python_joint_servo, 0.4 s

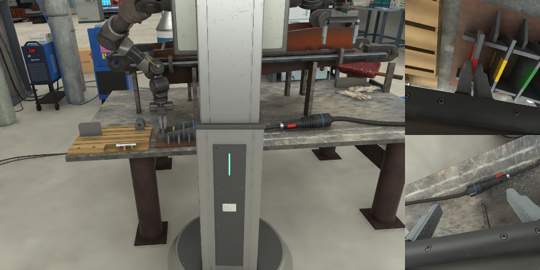R joints 141 72 -136 130 -84 13 143, 356 -461 463, 0 0 -100, 0 100 0, 110. L joints 60 44 -118 100 -43 -29 -33, 349 324 74, 1 0 -100, 13 -99 0, 6. Torso joints 788. Base. Camera -1046 3 678, 90 8 -42, 8 -100 -4
right.servo_j([2.454, 1.258, -2.366, 2.271, -1.462, 0.224, 2.494])
right.gripper.move(0.110)
left.servo_j([1.044, 0.771, -2.064, 1.749, -0.743, -0.509, -0.583])
left.gripper.move(0.006)
torso.move(0.788)
base.move(0.000, 0.000, 0.000)

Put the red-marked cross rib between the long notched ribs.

left.servo_j([1.039, 0.762, -2.063, 1.726, -0.745, -0.488, -0.589])
left.gripper.move(0.000)
